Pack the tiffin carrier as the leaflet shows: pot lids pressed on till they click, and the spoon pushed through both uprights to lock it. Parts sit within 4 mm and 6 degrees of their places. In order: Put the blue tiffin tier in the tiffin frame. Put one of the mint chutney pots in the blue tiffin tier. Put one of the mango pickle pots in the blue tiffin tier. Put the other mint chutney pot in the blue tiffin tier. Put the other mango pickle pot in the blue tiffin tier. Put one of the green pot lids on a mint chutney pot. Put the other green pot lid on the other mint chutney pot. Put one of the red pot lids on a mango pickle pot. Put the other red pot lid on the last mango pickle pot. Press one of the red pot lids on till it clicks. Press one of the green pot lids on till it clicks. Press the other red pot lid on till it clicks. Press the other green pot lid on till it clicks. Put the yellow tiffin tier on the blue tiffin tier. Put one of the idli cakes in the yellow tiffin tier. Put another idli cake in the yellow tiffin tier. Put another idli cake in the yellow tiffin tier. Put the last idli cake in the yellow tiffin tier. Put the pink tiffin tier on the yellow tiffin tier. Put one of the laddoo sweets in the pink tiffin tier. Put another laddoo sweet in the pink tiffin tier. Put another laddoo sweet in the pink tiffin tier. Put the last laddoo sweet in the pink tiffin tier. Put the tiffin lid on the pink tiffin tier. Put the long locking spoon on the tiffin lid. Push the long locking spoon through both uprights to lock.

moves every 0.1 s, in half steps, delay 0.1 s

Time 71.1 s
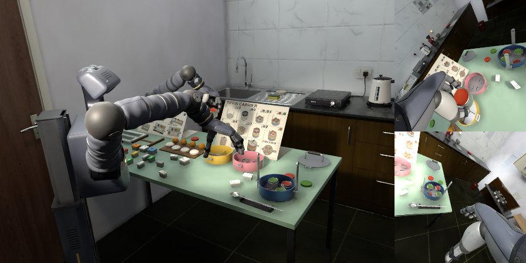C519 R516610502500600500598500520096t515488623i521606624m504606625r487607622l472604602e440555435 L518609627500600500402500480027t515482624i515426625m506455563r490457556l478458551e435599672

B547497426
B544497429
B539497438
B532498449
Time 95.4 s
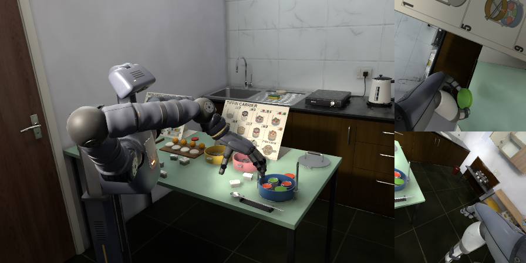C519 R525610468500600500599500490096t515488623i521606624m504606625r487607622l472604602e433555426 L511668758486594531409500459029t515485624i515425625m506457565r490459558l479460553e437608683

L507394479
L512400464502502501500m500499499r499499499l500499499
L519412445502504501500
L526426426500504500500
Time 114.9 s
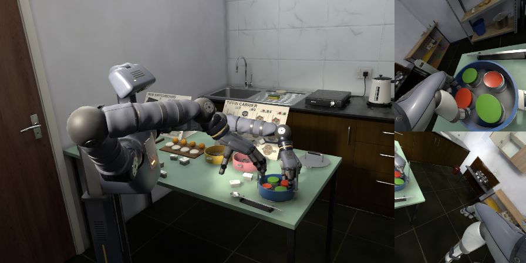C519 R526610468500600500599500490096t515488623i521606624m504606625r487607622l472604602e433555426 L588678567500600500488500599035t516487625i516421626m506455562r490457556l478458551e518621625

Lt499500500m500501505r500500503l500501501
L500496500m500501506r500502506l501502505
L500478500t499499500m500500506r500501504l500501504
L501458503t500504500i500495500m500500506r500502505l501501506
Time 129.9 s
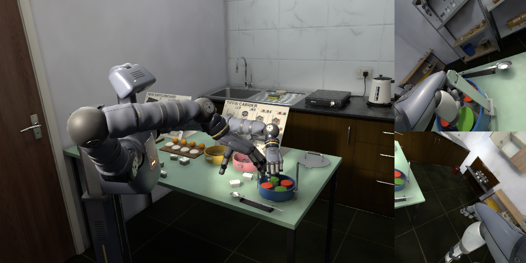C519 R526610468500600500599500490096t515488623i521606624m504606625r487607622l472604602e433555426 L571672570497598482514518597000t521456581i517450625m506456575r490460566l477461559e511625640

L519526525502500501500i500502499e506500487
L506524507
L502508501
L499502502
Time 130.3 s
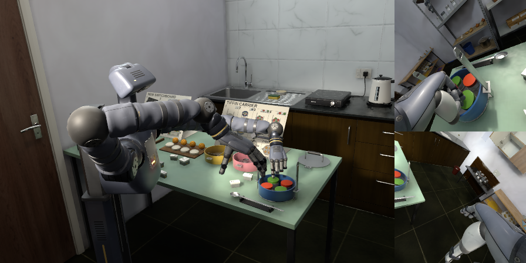C519 R526610468500600500599500490096t515488623i521606624m504606625r487607622l472604602e433555426 L576675577497598483514518597000t521456581i518454624m506456575r490460566l477461559e512625638

Li500498501
hold
hold
hold
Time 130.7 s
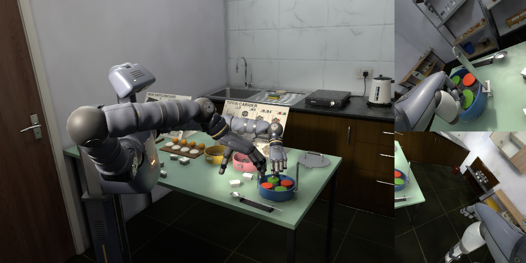C519 R526610468500600500599500490096t515488623i521606624m504606625r487607622l472604602e433555426 L576675577497598483514518597000t521456581i518453624m506456575r490460566l477461559e512625638

L500504500
L500508500
L500512500
L500516500
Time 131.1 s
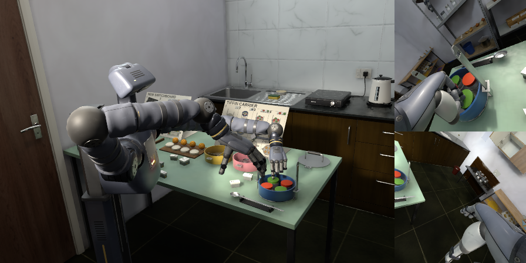C519 R525610468500600500599500490096t515488623i521606624m504606625r487607622l472604602e433555426 L576676577497598483514518597000t521456581i518453624m506456575r490460566l477461559e512625638

L500522500i499499500
L500526500
L501530503
L501532503i499497501
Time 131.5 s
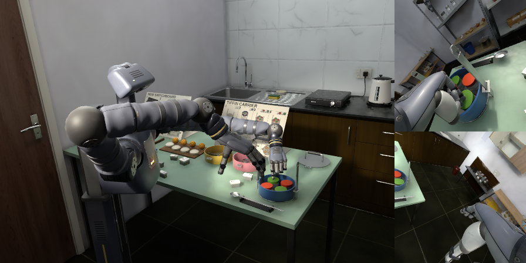C519 R525610468500600500599500490096t515488623i521606624m504606625r487607622l472604602e433555426 L576676577498598482514518597000t521456580i518455623m506456575r490460566l477461559e512626637

L500532504i499495502
L500534504i499494502
L500536504i499496501
Li499495502
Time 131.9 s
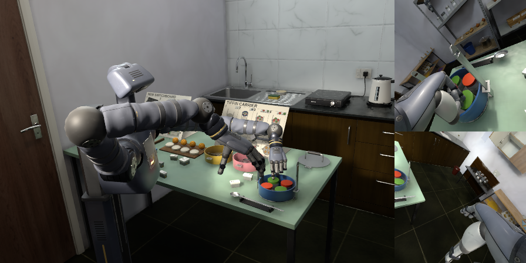C519 R525610467500600500599500490096t515488623i521606624m504606625r487607622l472604602e433555426 L576676577498598481514519597000t521456581i518455624m506456575r490460566l477461559e512626637

Li499496501
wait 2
L501520503i499494502
L501506498i498493503
L505492494500492500500i499495502
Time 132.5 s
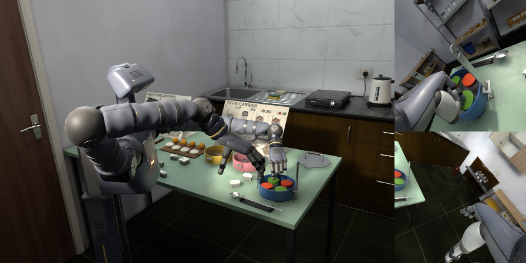C519 R525610467500600500599500490096t515488623i521606624m504606625r487607622l472604602e433555426 L576676576498598482514518597000t521456581i518455623m506456575r490460566l477461559e513626637

L512482488498484499500i499494502
L520478485498474499500i500499500
L527480480500466500500i500503499
L531486477500460500500i500502500
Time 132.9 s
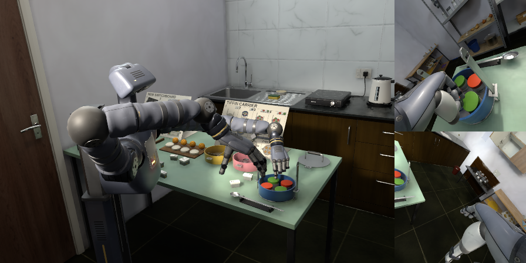C519 R526610468500600500599500490096t515488623i521606624m504606625r487607622l472604602e433555426 L579673574500598481503519598000t521456581i517449625m506456575r490460566l477461559e512625639

L532488475502460501500i500502500
L531492477502462501500e504480502
L527496480500466500500
L519516487501476498500
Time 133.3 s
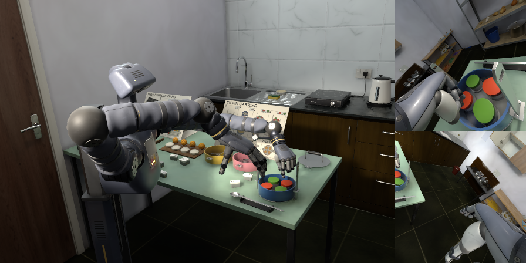C519 R526610468500600500599500490096t515488623i521606624m504606625r487607622l472604602e433555426 L586671569504598483475517595000t521456581i517452625m506456575r490460566l477461559e512623639

L510532493501488498500
L504528497
L500512500500498500500
L500502500
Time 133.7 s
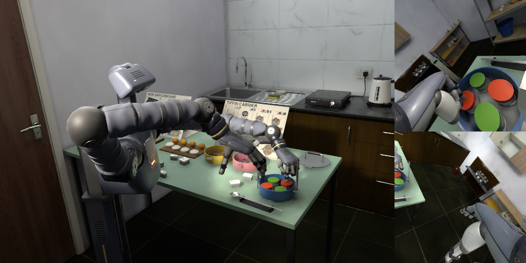C519 R526610468500600500599500490096t515488623i521606624m504606625r487607622l472604602e433555426 L589675567506599484464517592000t521456581i517453624m506456575r490460566l477461559e512624639

hold
hold
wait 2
L498502499
L498508499
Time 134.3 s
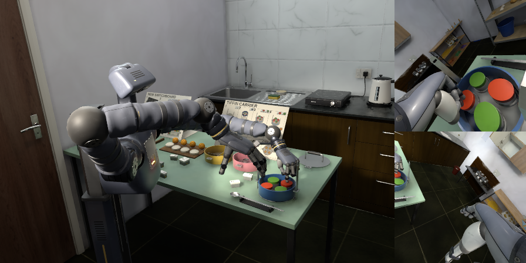C519 R526610468500600500599500490096t515488623i521606624m504606625r487607622l472604602e433555426 L589676567506599484464517592000t521456581i517453624m506456575r490460566l477461559e512624639

L500512500
L499518502
L499524502
L499528502i500498501
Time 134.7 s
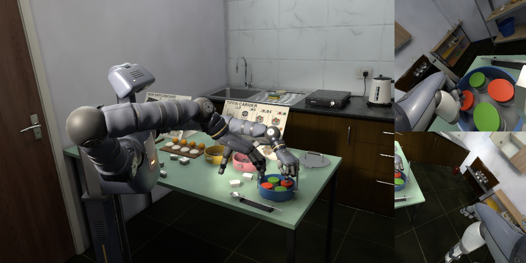C519 R525610468500600500599500490096t515488623i521606624m504606625r487607622l472604602e433555426 L588676567507598483464518591000t521456581i517454624m506456575r490460566l477461559e512625638

L501532503
L500536504
L498538504i499496501
L498540504
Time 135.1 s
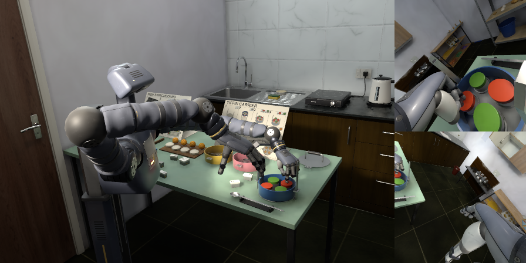C519 R525610467500600500599500490096t515488623i521606624m504606625r487607622l472604602e433555426 L589676567508598482464519591000t521456581i518455624m506456575r490460566l477461559e512625638

Li499496501
Li499497501
Li499496502
Li499495502
Li499496502
